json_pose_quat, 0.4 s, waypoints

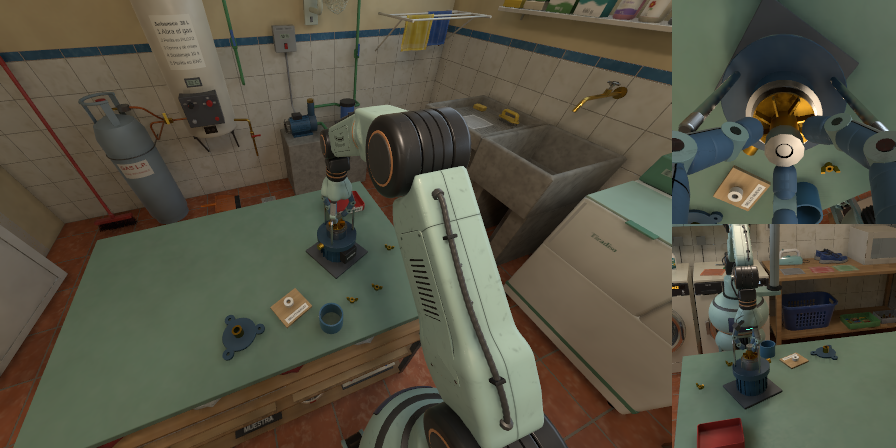R 597 -27 1019, 0 0 -100, -89 -45 0, 33, tips 0 -25 146, 22 11 147, -21 13 146. Base. Camera 44 182 1573, 66 -25 -71, -35 -94 0
{"arm": {"position": [0.597, -0.027, 1.019], "rotation": [0.001, 0.853, -0.522, 0.000], "gripper": 0.033, "thumb": [0.000, -0.025, 0.146], "index": [0.022, 0.011, 0.147], "middle": [-0.021, 0.013, 0.146]}, "base": [0.000, 0.000, 0.000]}

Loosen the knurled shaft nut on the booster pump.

{"arm": {"position": [0.596, -0.027, 1.018], "rotation": [0.002, 0.865, -0.502, -0.001], "gripper": 0.009, "thumb": [0.000, -0.016, 0.147], "index": [0.013, 0.008, 0.147], "middle": [-0.014, 0.009, 0.147]}}
